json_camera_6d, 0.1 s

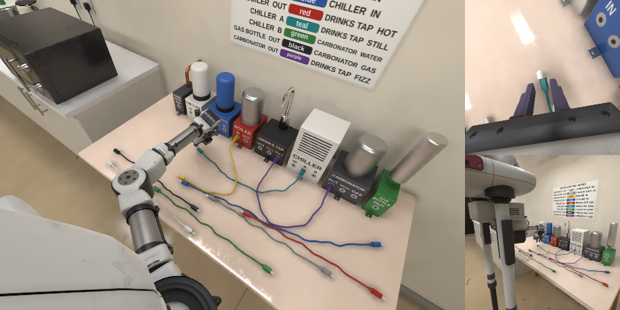R -151 -58 1038, -29 32 90, 77 -49 42, 29. Base. Camera 829, 3 -65 -76
{"arm": {"position": [-0.151, -0.058, 1.038], "rotation": [-0.573, -0.813, 0.102, 0.766, -0.487, 0.421], "gripper": 0.029}, "base": [0.000, 0.000, 0.000]}

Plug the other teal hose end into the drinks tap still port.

{"arm": {"position": [-0.151, -0.051, 1.046], "rotation": [-0.579, -0.809, 0.099, 0.760, -0.492, 0.425], "gripper": 0.029}, "base": [0.000, 0.000, 0.000]}
